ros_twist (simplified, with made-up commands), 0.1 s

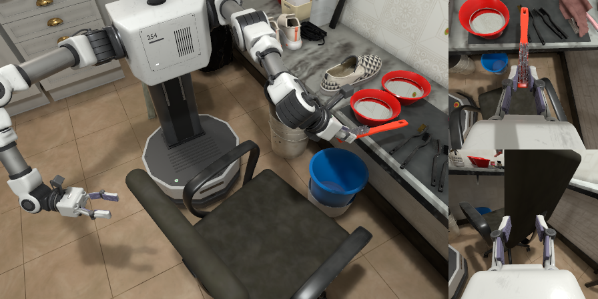R 578 -389 831, 54 84 -8, 84 -52 15, 48. L 764 261 948, 13 74 -66, 99 -12 7, 19. Camera 1134 -235 1576, -60 23 -77, 44 89 -8

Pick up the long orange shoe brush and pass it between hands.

right_twist: {linear: {x: 0.000, y: 0.000, z: 0.000}, angular: {x: 0.00, y: 0.00, z: 0.00}}
right_gripper: {position: 0.048}
left_twist: {linear: {x: -0.122, y: -0.226, z: -0.051}, angular: {x: -0.38, y: 0.15, z: 0.36}}
left_gripper: {position: 0.000}
